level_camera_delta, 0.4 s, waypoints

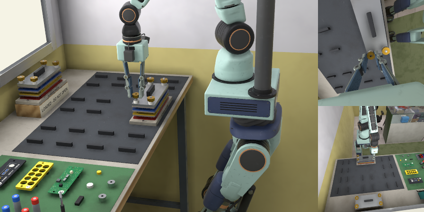R -114 658 1590, 0 100 0, 96 0 -26, 27. Base. Camera 776, -2 41 91, 100 5 0

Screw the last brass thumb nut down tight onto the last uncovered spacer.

R500508500500500500490 B500500500
